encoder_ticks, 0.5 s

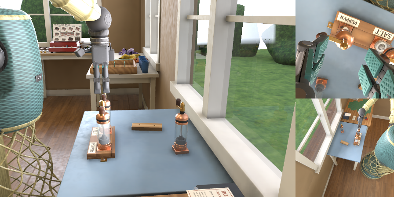R joints 151 45 39 134 -60 -65 51, 513 -192 1064, 0 0 -100, -22 98 0, 62. Torso joints 613. Base. Camera 711 -1111 1310, -3 95 -30, 100 4 1
3761,2560,2490,3567,1360,1310,2625,62,613,0,0,2048

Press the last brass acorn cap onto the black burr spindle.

3793,2566,2513,3546,1409,1263,2600,69,614,0,0,2048
